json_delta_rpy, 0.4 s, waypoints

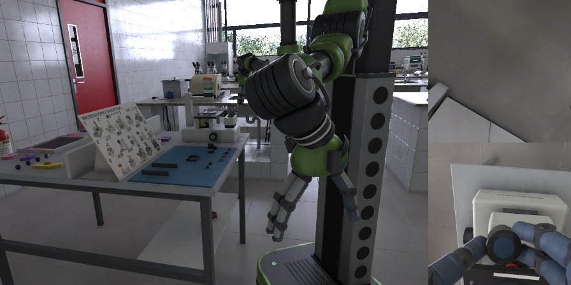R 139 -610 219, 11 -11 -99, 36 93 -7, 20, tips 0 -17 145, 12 20 146, -12 20 146. L 443 593 176, 0 0 -100, -100 0 0, 126, tips 0 75 145, 12 -74 147, -12 -74 147. Base. Camera 706 968 438, -24 -93 -27, -97 26 -4

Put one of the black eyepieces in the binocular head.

{"right": {"position": {"x": 6.1, "y": -4.2, "z": -9.6}, "rotation": {"roll": -0.6, "pitch": -1.1, "yaw": 0.0}, "grip": 0.04, "thumb": {"thumb_x": 0.0, "thumb_y": 19.8, "thumb_z": -8.6}, "index": {"index_x": 0.0, "index_y": -15.1, "index_z": -5.7}, "middle": {"middle_x": 0.0, "middle_y": -17.9, "middle_z": -6.9}}, "left": {"position": {"x": 0.1, "y": 0.1, "z": -0.1}}, "base": {"forward": 0.1, "left": 0.0, "turn_left": 0.0}}
